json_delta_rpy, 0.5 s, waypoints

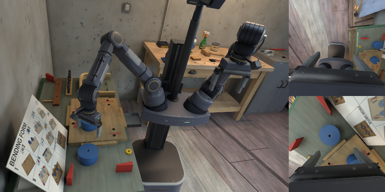R 348 -530 896, -1 0 -100, -51 -86 0, 110. L 446 20 1259, 0 0 -100, 0 -100 0, 110. Base. Camera 1076 -432 1601, -83 17 -54, 9 98 16

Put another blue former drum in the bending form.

{"right": {"position": {"x": 49.1, "y": 5.5, "z": -59.7}, "rotation": {"roll": -0.1, "pitch": -0.6, "yaw": 0.1}}, "left": {"position": {"x": -0.1, "y": 0.4, "z": 0.0}, "rotation": {"roll": -0.1, "pitch": 0.0, "yaw": 0.0}}, "base": {"forward": 0.0, "left": 0.1, "turn_left": 0.0}}
